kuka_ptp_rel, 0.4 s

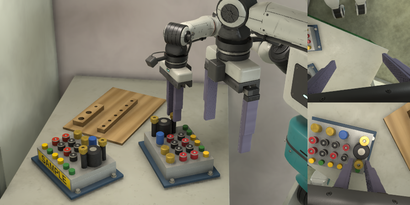R joints 43 87 -32 124 -86 100 36, 332 -393 121, 0 0 -100, -1 -100 0, 31. L joints 138 13 -111 75 -43 96 -124, 437 57 343, 0 0 -100, 0 100 0, 128. Torso joints 326. Base. Camera 946 826 894, -36 -80 -47, -91 40 1

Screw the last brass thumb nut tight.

R: PTP_REL {A1 -0.78, A2 0.19, A3 0.74, A4 -0.15, A5 0.27, A6 -0.18, A7 -45.24}
